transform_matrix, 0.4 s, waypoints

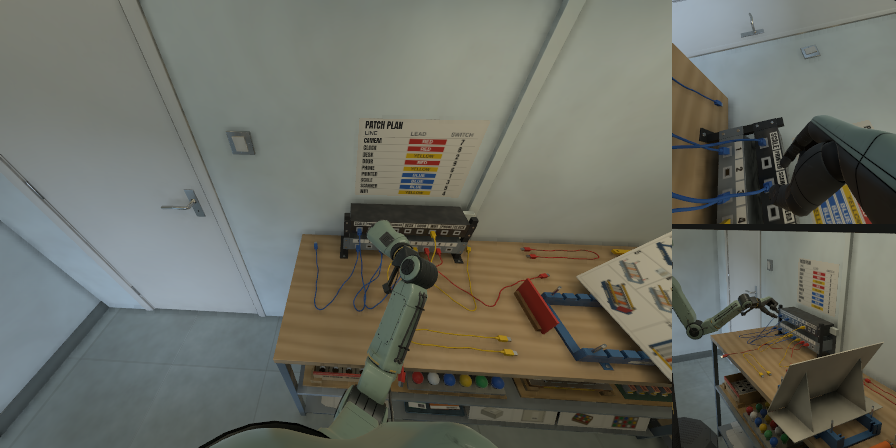R 412 -571 201, 36 -66 -66, 91 8 41, 17, tips 19 31 149, 20 81 150, 8 52 90, -14 48 79. Base. Head -43 41. Camera 92 -57 782, 55 -51 -66, -68 -74 0
matrix: 0.216 0.909 0.357 0.412 0.745 0.083 -0.662 -0.571 -0.631 0.409 -0.659 0.201; gripper: 0.017; thumb: 0.019 0.031 0.149; index: 0.020 0.081 0.150; middle: 0.008 0.052 0.090; ring: -0.014 0.048 0.079
base: 0.000 0.000 0.000
head: -0.744 0.722

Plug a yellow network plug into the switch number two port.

matrix: 0.599 0.769 0.223 0.366 0.638 -0.290 -0.713 -0.584 -0.484 0.570 -0.664 0.206
head: -0.742 0.722
